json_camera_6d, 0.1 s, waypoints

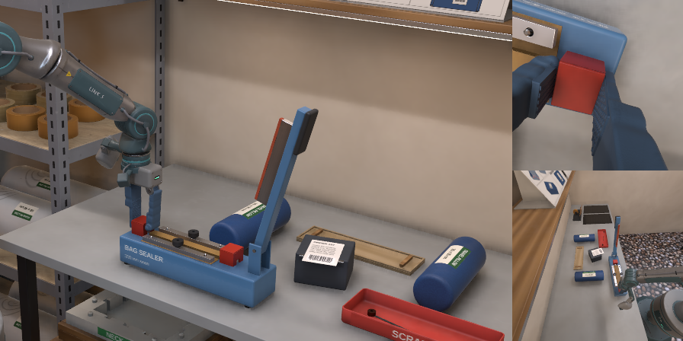R -277 120 1858, -4 94 35, -84 -22 49, 34. Base. Camera 854, 4 -94 -34
{"arm": {"position": [-0.277, 0.120, 1.858], "rotation": [-0.537, 0.278, -0.796, -0.843, -0.218, 0.492], "gripper": 0.034}, "base": [0.000, 0.000, 0.000]}

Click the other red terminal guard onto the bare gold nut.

{"arm": {"position": [-0.277, 0.120, 1.858], "rotation": [-0.537, 0.285, -0.794, -0.843, -0.222, 0.490], "gripper": 0.038}, "base": [0.000, 0.001, 0.000]}
